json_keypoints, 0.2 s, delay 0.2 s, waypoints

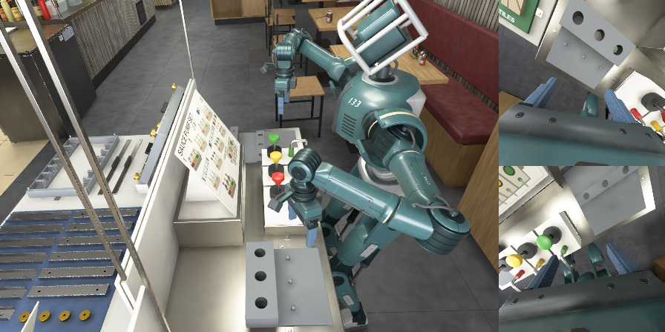R 322 -169 311, 0 0 -100, -29 -96 0, 90. L 323 411 251, 0 1 -100, 35 -94 -1, 90. Base. Camera 418 992 913, 4 -79 -61, -100 0 -6
{"right": {"points": [321.6, -169.1, 430.7, 338.4, -116.8, 310.6, 305.9, -221.9, 310.7]}, "left": {"points": [323.0, 410.2, 370.5, 342.0, 359.2, 250.3, 303.9, 462.5, 250.8]}, "base": [0.0, 0.0, 0.000]}

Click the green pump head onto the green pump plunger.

{"done": true}
